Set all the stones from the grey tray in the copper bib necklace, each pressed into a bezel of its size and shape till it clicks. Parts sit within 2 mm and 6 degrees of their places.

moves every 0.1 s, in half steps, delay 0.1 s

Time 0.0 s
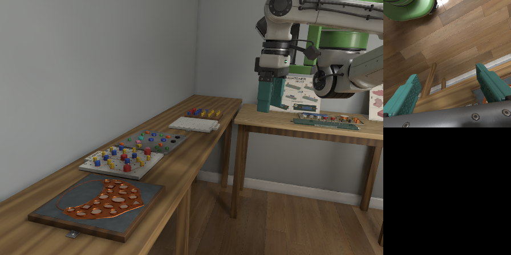C516 R553539434500600500447500415094e628494403

hold
E491504
E468513
E435525
E403538
E377548
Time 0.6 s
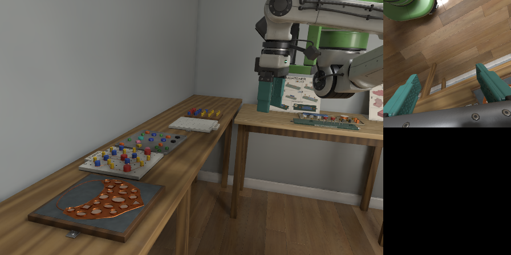C516 R553539434500600500447500415094e628494403

E364553
E365553
E380547
E407537
E442523
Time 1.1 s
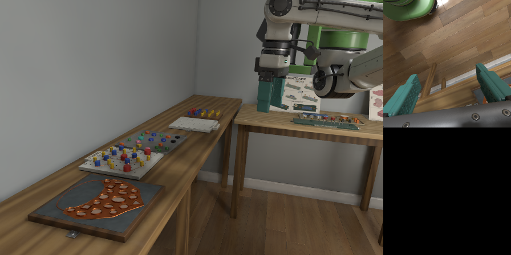C516 R553539434500600500447500415094e628494403

hold
hold
hold
hold
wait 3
R500494500
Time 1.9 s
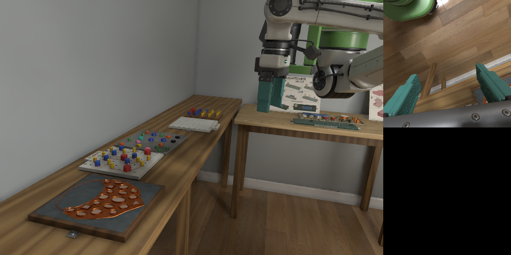C516 R553539434500600500447500415094e628494403

R500482500e500484500
R500470500e500468500
R500458500e500458500
R500450500e500456500
R500446500e499454502
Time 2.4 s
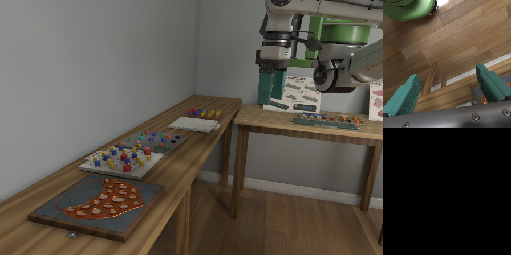C516 R553533434500600500447500415094e628488403

R500456500e500458500
R500462500e500460500
R502460501e500460500
R502456501e500458500
R500456500e500456500
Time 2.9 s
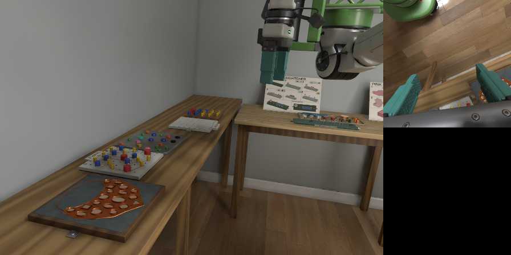C516 R553521434500600500447500415094e628476403

R500458500e500456500
R500456500e500456500
R500456500e500456500
R500456500e500458500
R500460500e500460500
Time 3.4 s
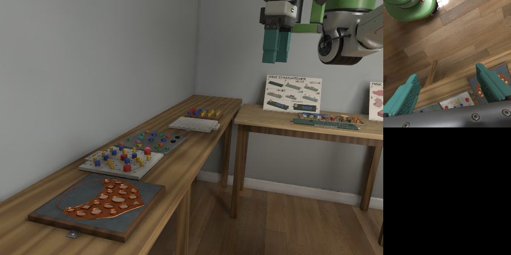C516 R553509434500600500447500415094e628465403

R500462500e500460500
R500464500e500462500
R502472501e501466498
R502484501e501478498
R500494500
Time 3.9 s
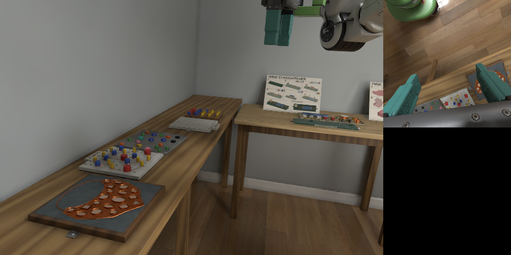C516 R553500434500600500447500415094e629454403

hold
hold
hold
hold
B502500501
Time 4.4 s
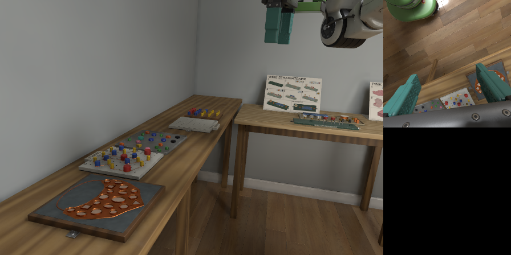C516 R553499434500600500447500415094e628453403

B506502504
B512504509
B519507514
B525509518
B530510521
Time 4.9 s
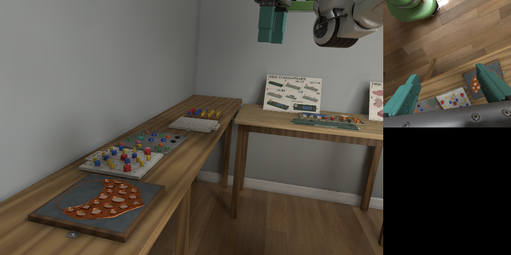C516 R548499432500600500450500414094e624453402

B534512525
B538514528
B541515530
B542515531
B543515531
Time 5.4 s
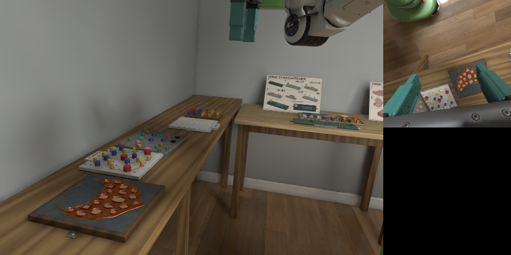C516 R528499421500600500459500409094e609453400

B543515531
B541515530
B539514528
B536512526
B532511523
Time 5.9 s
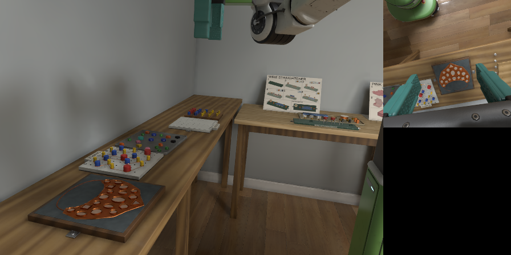C516 R509499407500600500470500405094e591453396

B526509519
B520507515
B515505511
B508503506
hold
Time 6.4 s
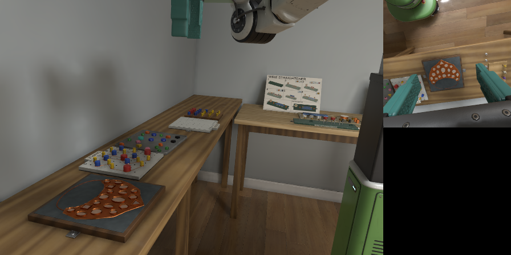C516 R499499399500600500476500403094e581453392

hold
hold
hold
hold
hold
Re497516492
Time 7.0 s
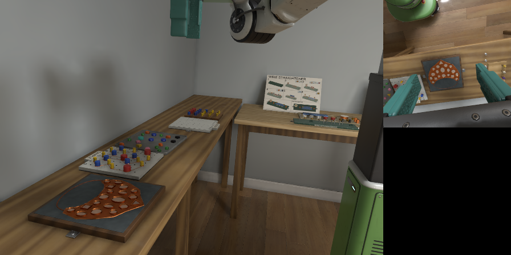C516 R499499398500600500476500403094e580453392

Re492532485
Re489540482
R496504502500500500460e485542481
R485516508500500500460e474544478
R470532516500500500460
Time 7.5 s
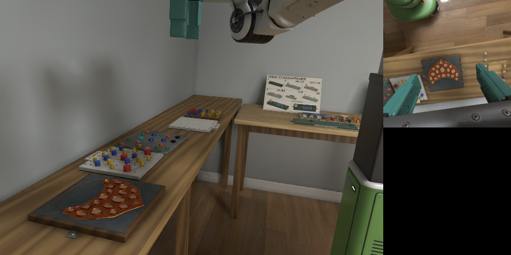C516 R498500399500600500476500403094e578461388

R453548526500500500460
R443560532500500500460
R433568537500500500460
R429572541500500500467e419520480
R428572543
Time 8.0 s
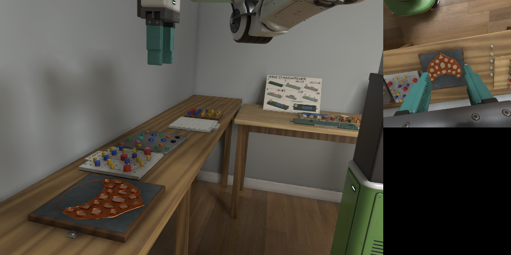C516 R484515406500600500476500403051e564469382

R429570544
R429570547
R431570551
R431568554e407532503
R433566555e406528510
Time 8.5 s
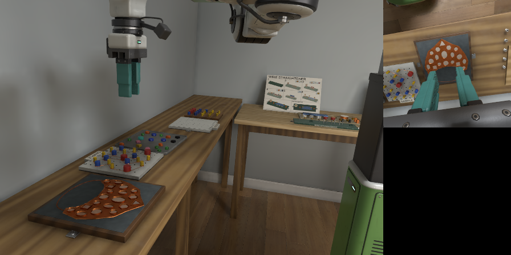C516 R465534419501600500476500403032e540477379

R434566557e407544514
R434564560e409578521
R436562564e410582530
R439562569e413562535
R441558573
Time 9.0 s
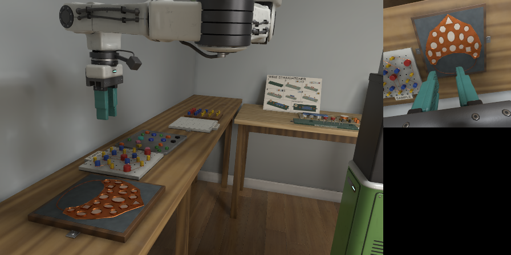C516 R448551435501600500476500403032e515492384

R444556576
R447552579
R450550584e424542556
R456548589e429542560
R462544595
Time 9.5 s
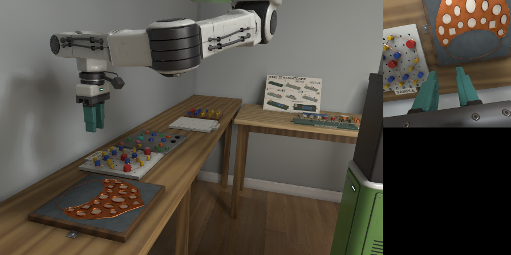C516 R433566456501600500476500403032e493503396

R468540597
R475536601
R481532603
R489526607e445516574
R497522609e450512576
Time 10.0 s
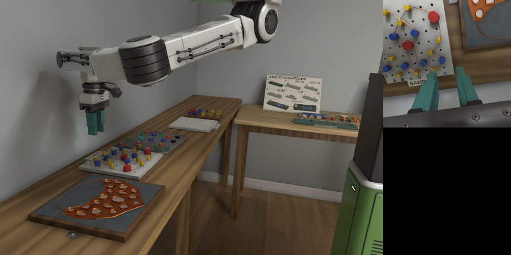C516 R426576483500600500476500403032e476512415

R504518607e455512575
R511516608e460512576
R518514609
R525510607
R530508606
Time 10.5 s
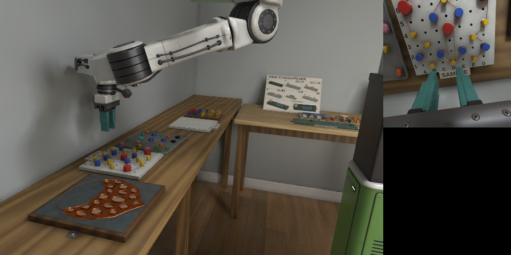C516 R429581512500600500476500403032e464515435

R534504604e477506581
R539504604e478502582
R543502602e483504583
R548502600e488506583
R550500597
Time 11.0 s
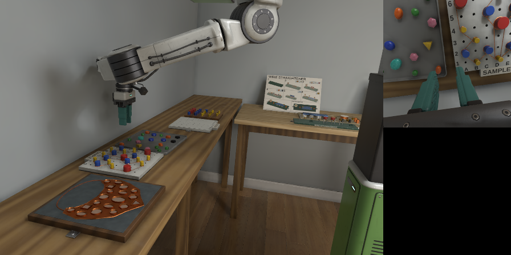C516 R439582540500600500476500403032e458517457

R553500594
R553500589
R549500578e503500572
R538498560e504496556
R527498539e504498538
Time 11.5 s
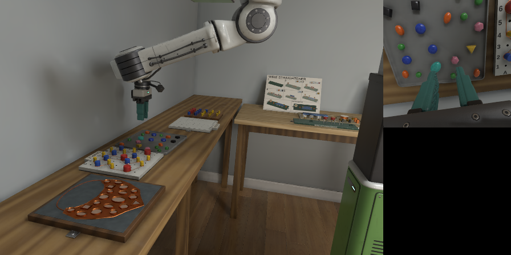C516 R452583563500600500476500403032e458519479

R513500519
R503500505
hold
hold
R507512501
R511528502
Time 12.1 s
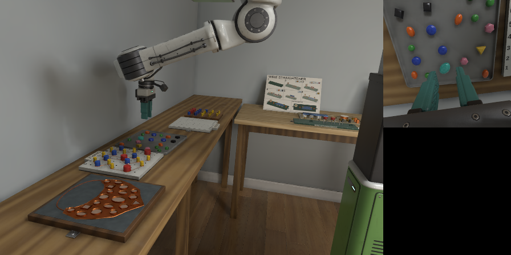C516 R454582566500600500476500403032e459518484

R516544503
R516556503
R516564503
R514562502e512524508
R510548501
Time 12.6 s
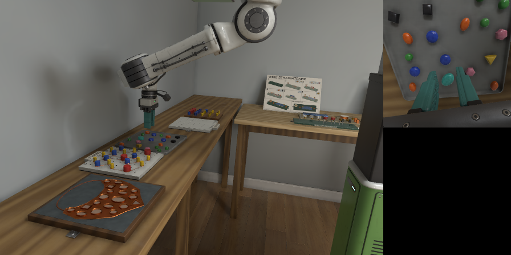C516 R458595567500600500476500403032e462525485

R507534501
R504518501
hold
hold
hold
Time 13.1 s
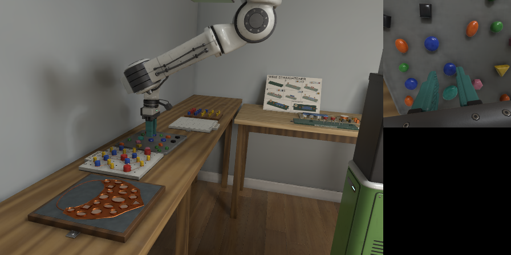C516 R460603568500600500476500403032e463528486

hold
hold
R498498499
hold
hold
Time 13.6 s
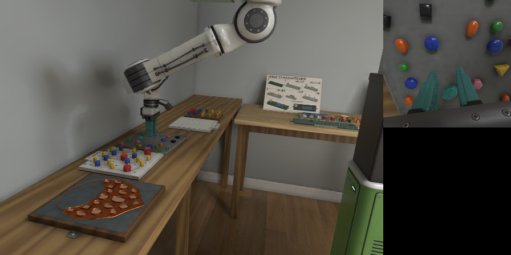C516 R460603568500600500476500403032e463528486

hold
R501500490500512500500
R501500477500524500500
R503498463500536500500
R504498456500546500500
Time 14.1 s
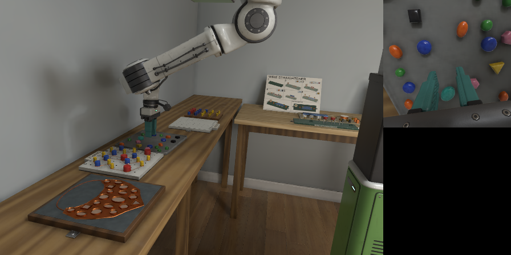C516 R459603564500600500465500406032e463528484

R502500449500554500500e488486453
R503500445500558500500
R503498445498556499500
R504500450498550499500
R503500463500540500500
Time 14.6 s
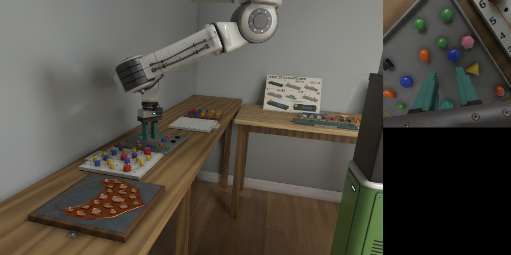C516 R460602550500600500425500434032e461525471

R502500473500528500500
R500500484500514500500
hold
hold
hold
R502512501
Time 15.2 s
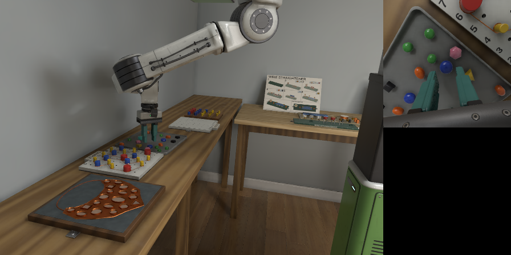C516 R461603546500600501414500448032e460524465

R503524500
R503526500e503506508
R500518500e502504507
R500510500e500502506
Re500502503
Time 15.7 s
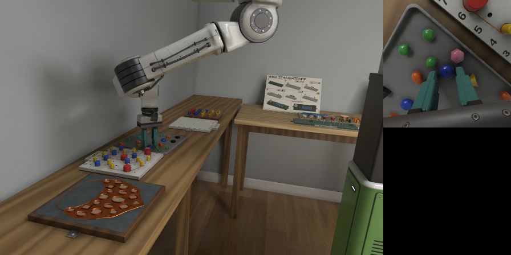C516 R461607546500600500414500448032e461526466

hold
hold
R500498500500500500469
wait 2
R500500500
hold
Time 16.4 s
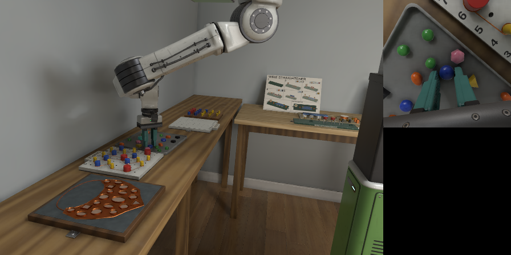C516 R461608546500600500414500448024e461526466

hold
R500492500
R500476500
R497468482500498500500
R491470450500492500500
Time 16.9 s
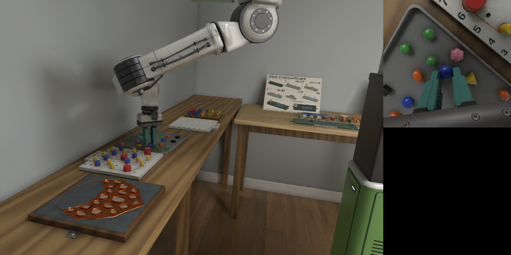C516 R461605545500600500414500448022e461525466

R488474420500488500500
R486474400498484499500e511480403
R485472393498482499500e516474397
R483472389498482499500e524474396
R482472391500482500500e533474399
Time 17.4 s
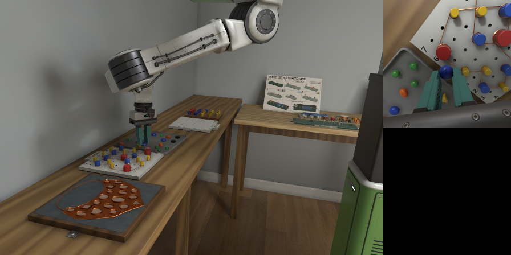C516 R457597522500600500422500437022e463520444

R483474392500482500500e539472401
R484476390498482499500
R484476390498484499500
R483476389499484502500
R483478389500482500500e559470421
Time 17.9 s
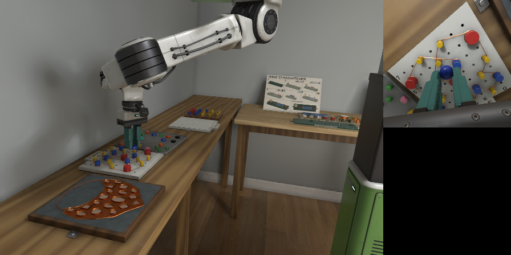C516 R453591493500600500433500426022e474513418

R482478391500482500500e559464427
R482480391500482500500
R484480390498482499500
R483482389498482499500
R483484389500482500500e562476453
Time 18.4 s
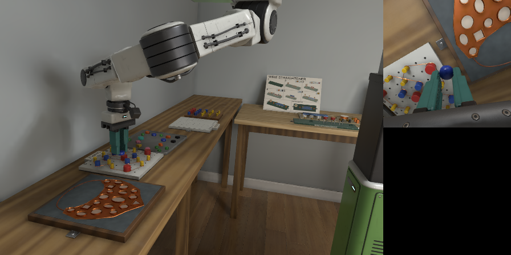C516 R448585463500600500446500416022e491506399

R483486389500482500500e561476458
R483486392499484502500e553478467
R484490400499484502500
R486492416499486502500
R490496435500490500500
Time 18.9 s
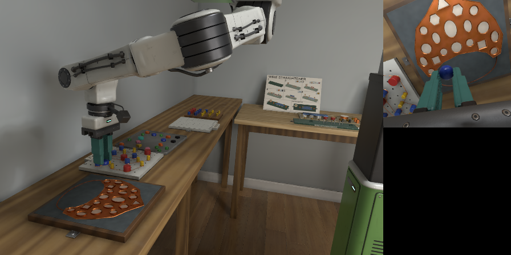C516 R444582435500600500460500408022e506500388

R494498458500494500500
hold
hold
hold
hold
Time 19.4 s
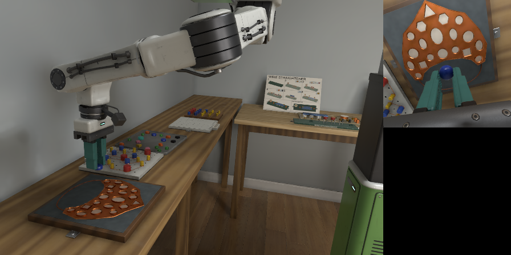C516 R443582428500600500463500407022e510500387

R503516503
R507536504
R510558506e496526507
R510568506
R507560504
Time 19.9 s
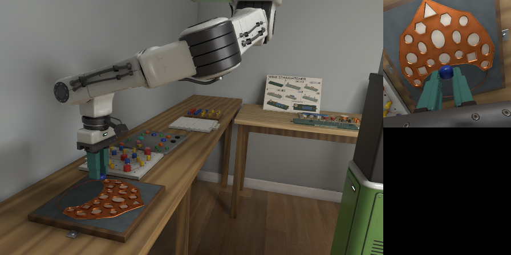C516 R444591429500600500463500407022e510504387

R506544502
R503522503
hold
hold
hold
R500510500
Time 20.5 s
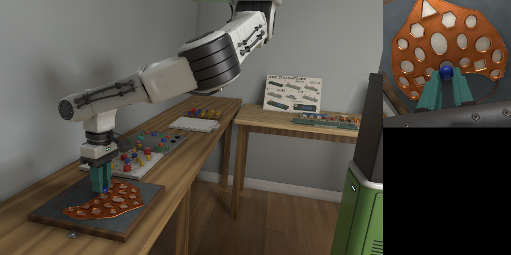C516 R445599430500600500463500407022e510509389

R500520500
R500522500
R501516498
hold
R500502500
